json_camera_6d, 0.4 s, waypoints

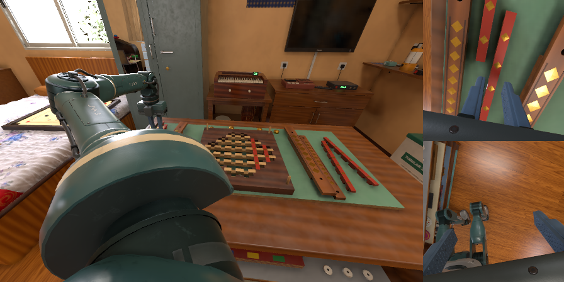R 427 219 -161, 0 82 57, 41 52 -75, 110. L -248 -61 731, 1 82 57, 99 7 -11, 25. Base. Head 66 35. Camera 1230, 0 -82 -57
{"right": {"position": [0.427, 0.219, -0.161], "rotation": [0.912, -0.234, 0.336, 0.409, 0.521, -0.749], "gripper": 0.110}, "left": {"position": [-0.248, -0.061, 0.731], "rotation": [0.125, -0.562, 0.817, 0.992, 0.066, -0.107], "gripper": 0.025}, "base": [0.000, 0.000, 0.000], "head": [1.149, 0.607]}

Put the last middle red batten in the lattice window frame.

{"right": {"position": [0.427, 0.219, -0.160], "rotation": [0.912, -0.234, 0.336, 0.409, 0.521, -0.749], "gripper": 0.110}, "left": {"position": [-0.247, -0.033, 0.751], "rotation": [0.127, -0.563, 0.817, 0.992, 0.068, -0.108], "gripper": 0.025}, "base": [0.000, 0.000, 0.000], "head": [1.149, 0.607]}
